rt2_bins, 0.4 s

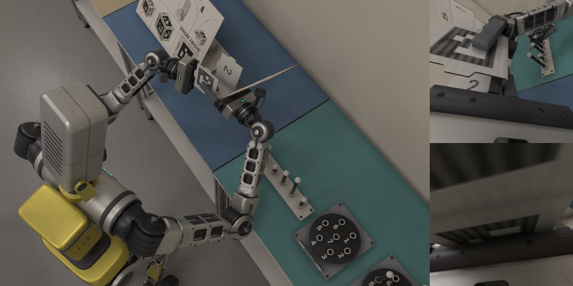R 528 -82 1136, 22 97 11, 92 -17 -36, 99. L 509 -82 1108, 13 -99 -3, -37 -2 -93, 1. Camera -45 -550 2265, 32 27 -91, 62 -79 -2

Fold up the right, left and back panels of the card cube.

0 104 128 111 75 112 142 27 110 126 117 149 97 115 255
